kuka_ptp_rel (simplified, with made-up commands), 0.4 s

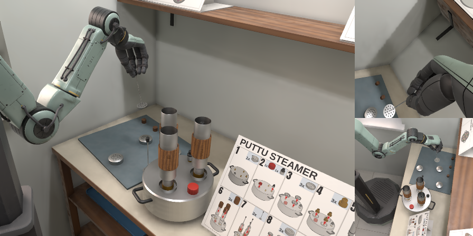R joints 62 18 120 10 -91 -21, 393 -480 347, 4 -22 -98, 77 -61 17, 2, tips 20 46 148, 27 67 149, 5 66 149, -16 63 145. Torso joints 827. Base. Camera -641 -213 752, 80 -35 -49, -38 -92 3

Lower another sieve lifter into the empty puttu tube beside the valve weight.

PTP_REL {A1 11.72, A2 -0.71, A3 12.37, A4 7.91, A5 -8.50, A6 -6.53}
GRIP(0.1)
